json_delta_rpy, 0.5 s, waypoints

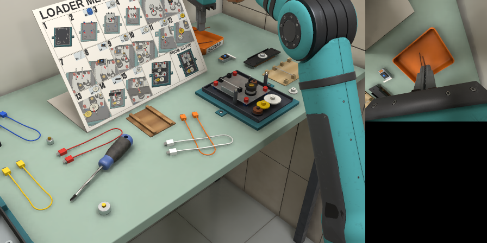R 819 444 907, 0 -1 -100, 82 57 -1, 2. Base. Camera -414 302 1460, 79 13 -61, 16 -99 0

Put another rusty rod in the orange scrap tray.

{"arm": {"position": {"x": 2.0, "y": 12.5, "z": -38.0}, "rotation": {"roll": 0.4, "pitch": -0.4, "yaw": -7.1}, "grip": 0.00}, "base": {"forward": 0.4, "left": 0.0, "turn_left": 0.0}}
